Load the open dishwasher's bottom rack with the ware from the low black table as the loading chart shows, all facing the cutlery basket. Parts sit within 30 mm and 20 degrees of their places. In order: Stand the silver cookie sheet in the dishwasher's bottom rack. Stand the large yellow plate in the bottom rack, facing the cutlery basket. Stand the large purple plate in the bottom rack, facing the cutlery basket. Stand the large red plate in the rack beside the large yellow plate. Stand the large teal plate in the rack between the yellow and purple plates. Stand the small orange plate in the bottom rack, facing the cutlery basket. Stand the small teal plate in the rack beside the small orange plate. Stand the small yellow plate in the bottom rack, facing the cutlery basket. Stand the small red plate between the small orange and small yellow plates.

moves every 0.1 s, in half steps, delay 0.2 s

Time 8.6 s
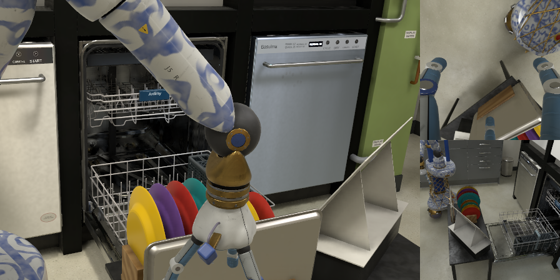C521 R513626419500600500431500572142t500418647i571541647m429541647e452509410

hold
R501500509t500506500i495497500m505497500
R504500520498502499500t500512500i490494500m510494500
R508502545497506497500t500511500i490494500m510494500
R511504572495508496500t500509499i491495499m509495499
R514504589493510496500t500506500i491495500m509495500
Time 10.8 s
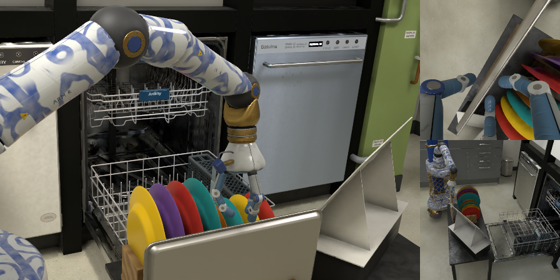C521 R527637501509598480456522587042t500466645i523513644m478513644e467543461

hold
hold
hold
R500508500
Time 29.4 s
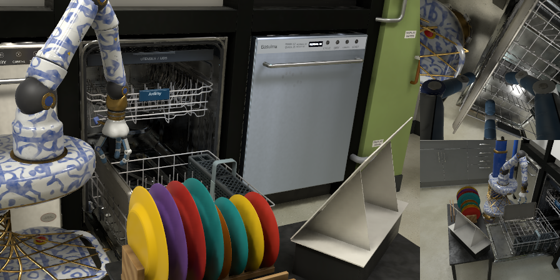C521 R431689684497600499589503545053t500466646i530518646m470517646e416553660

R539440424499500504500t500502500i499499500m501499500
R544448416497500503500t500503501i497498501m503498501
R546452414497500503500t500502501i499499501m501499501
R545454412496500505500t500511496i486492494m514492494
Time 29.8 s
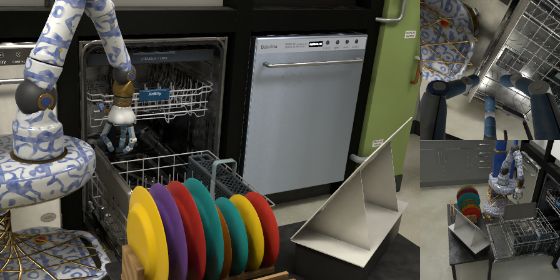C521 R438674670495600499589505545039t500472646i524514645m477514646e412542642

R543454411t500502500i499500500m501499500
R540454410495498502500t500506498i493496497m507496497
R538456409t500496502i505503503m494503503
R534458406497500503500
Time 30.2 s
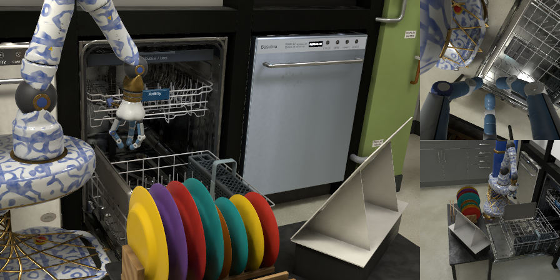C521 R447663650492600497589508545026t500478645i518510644m483510644e408538629

R533460404
R529460402
R527462404497500501500
R524464400
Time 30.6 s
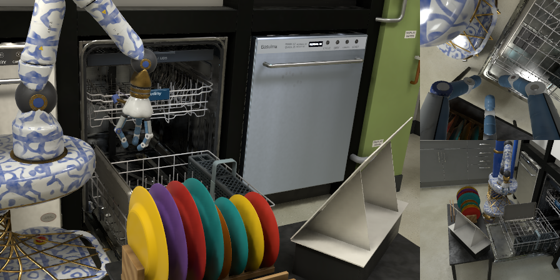C521 R454654629491599496589510545033t500475646i521512646m479512646e402536621

R523466398
R517466396
R514468397
R513470395
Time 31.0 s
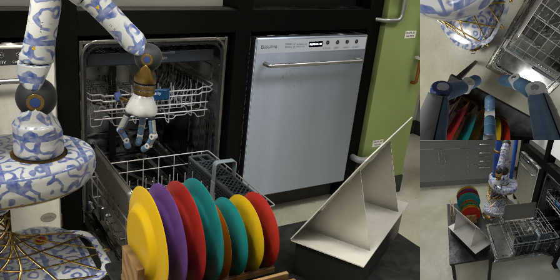C521 R459646608490599496589511545034t500475646i522512646m478512646e400535617

R513472395
R513470395
R512472396
R515474395
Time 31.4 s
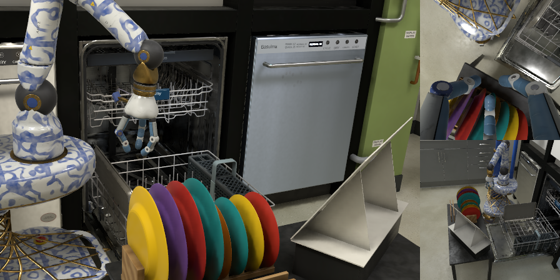C521 R461639585490599496589511545034t500475646i522512646m478512646e401535614

R518478394
R521482395
R527488397
R533496397
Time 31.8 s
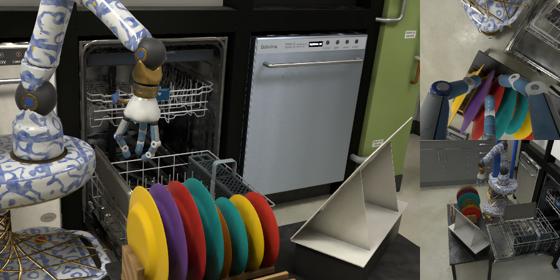C521 R464633562490599496589511545034t500475646i522512646m478512646e409537610

R537502399
R539506406
R537508418
R529510440
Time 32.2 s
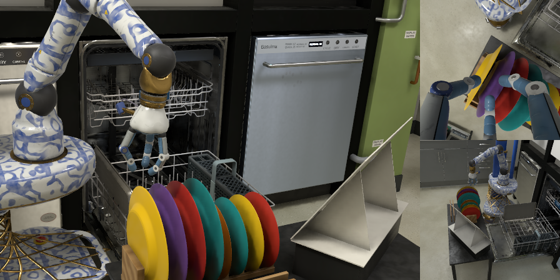C521 R471632539489599496589512545034t500475646i522512646m478512646e424544601

R519508462
R510504482
hold
hold
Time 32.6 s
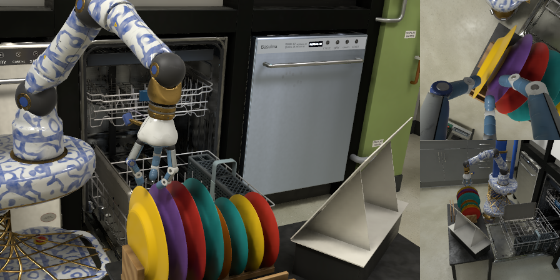C521 R476634528489599495589512545034t500475646i522512646m478512646e433552593

R500508500
R500518500t500502500i498499500m502499500
R497528497t500505500i496498500m504498500
R495536496m504498500
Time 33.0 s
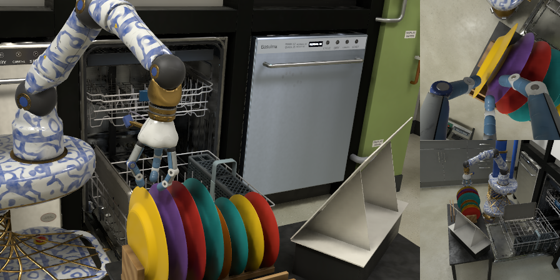C521 R476636527490599495589511545034t500475646i522512646m478512646e433552592

R495536496t500505500i496498500m504498500
R492530497t500505500i496498500m504498500
R492522497t500505500i496498500m504498500
R495516496t500505500i496498500m504498500
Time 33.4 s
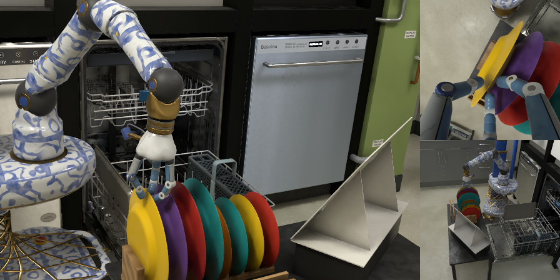C521 R475643527490599495589512545023t500481646i517510646m482510647e435554591

R496510499t500505500i496497500m504498500
Rt500505500i496497500m504497500
Rt500505500i496497500m504497500
Rt500505500i496498500m505497500
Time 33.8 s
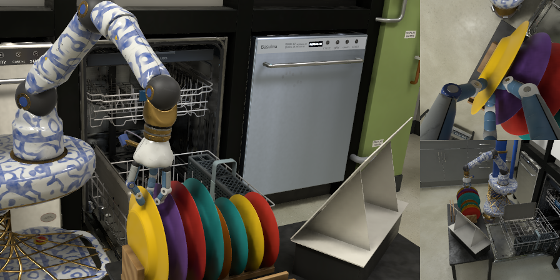C521 R474646526490599495589511545012t500487646i513507647m487508647e435554590

Rt500499500i495498500m505497500
Ri495497500m505497500
Rt500499499i495496499m506496499
Rt500505498i496497497m505497497
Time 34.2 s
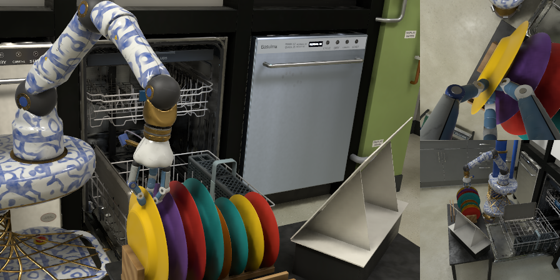C521 R474646526490599495589511545005t500489647i509506647m491506648e435554590

R500500500t500512495i489493492m512493491
Rt500518491i482490486m519489485
R500498500t500518490i480488485m520488484
R500488500
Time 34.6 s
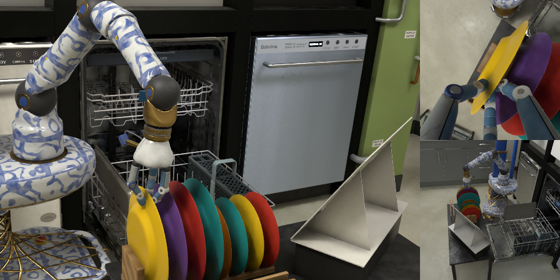C521 R474646526490599495589512545000t500490647i506504646m494504646e435554590

R500474500t500517490
R499450502
R499424504
R497404508
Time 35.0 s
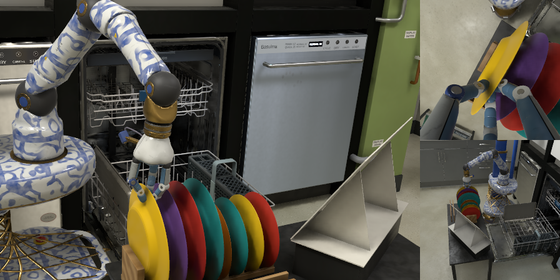C521 R474643526490599495589512545000t500491646i506504646m495504646e434554591

R492396516
R481404536
R470424557
R461450577
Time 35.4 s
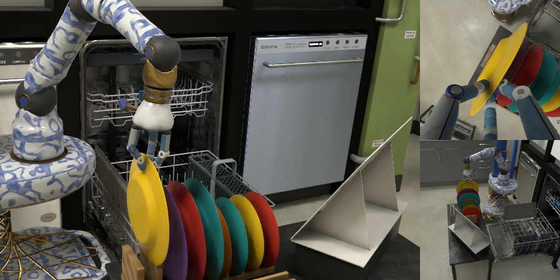C521 R473623529490599494589511545000t500491646i506504646m495504646e429549594

R454470592
R451484599
R450492601
R458498604
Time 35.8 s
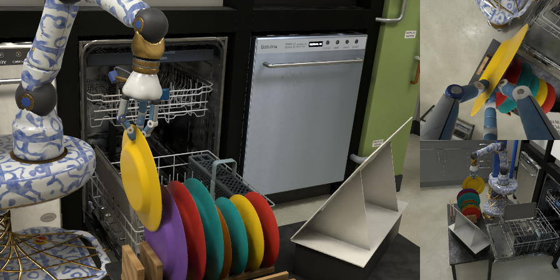C521 R464614547490599494589511545000t500491646i506504646m495504646e414539604

R465500607
R475504610
R483506611
R494510610
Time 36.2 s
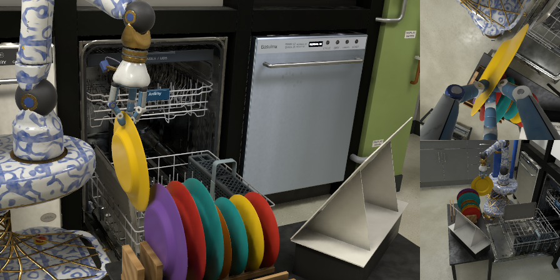C521 R455614572490599494589511544000t500491646i506504646m495504646e390534612

R504516611
R513518610
R519520610
R522522607
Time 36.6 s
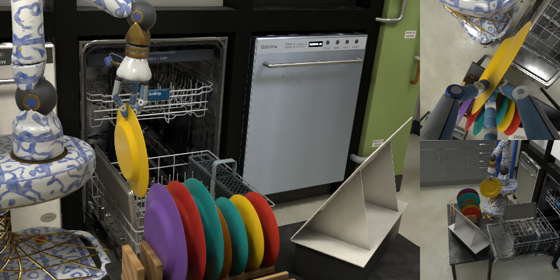C521 R455617593490599494589511545000t500491646i506504646m495504646e384534613

R524522610502500501500
R522522609
R522522607
R524522608
